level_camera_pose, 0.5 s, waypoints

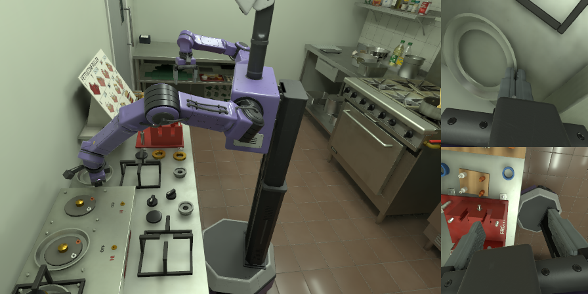R -143 523 1409, 0 100 0, 91 0 42, 94. L -412 737 806, -19 93 33, 45 38 -81, 4. Base. Camera 771, 5 55 83, 100 -9 0
R464631602500600500591500542094 L397684451481593533545538419004 B500500500

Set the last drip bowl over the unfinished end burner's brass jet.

L400665432482593534542538418000
